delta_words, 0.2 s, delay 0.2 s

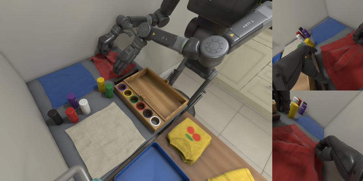R -152 569 738, -21 96 -17, -73 -27 -62, 0, tips 18 53 119, 22 60 126, 4 54 124, -13 53 122, -28 54 109. L -28 533 596, -9 99 11, 76 0 65, 96, tips 15 13 123, 21 -106 124, 4 -106 125, -12 -107 122, -28 -104 102. Base. Camera 608, 6 78 62, 100 -8 0

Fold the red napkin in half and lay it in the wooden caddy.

Rt502517490i498481492m501494497r500500500l500500500 L right 0t500500500i500500500m501500500r499499500l500500500 B500500500
